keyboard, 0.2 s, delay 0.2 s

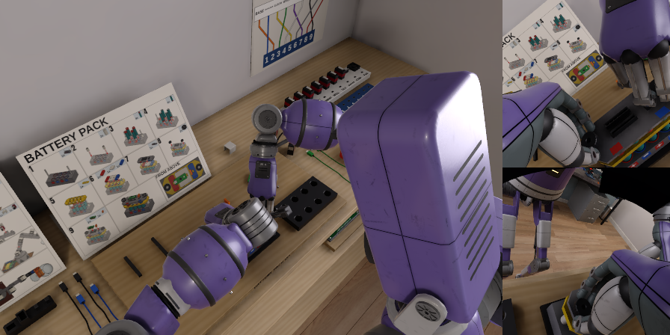R 54 767 577, -1 100 -1, -8 -1 -100, 22, tips 15 28 124, 24 65 126, 6 65 125, -10 40 66. L -34 767 488, 1 100 1, 62 0 -79, 21, tips 15 -29 125, 23 -66 125, 6 -64 126, -10 -40 66. Base. Camera 889, 2 73 68, 100 -3 0

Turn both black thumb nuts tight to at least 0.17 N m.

R> e2 x4 index 0 -1 0 middle 0 -1 0 L> e2 x17 thumb 1 -7 -2 middle 0 2 -2 ring 0 0 -1
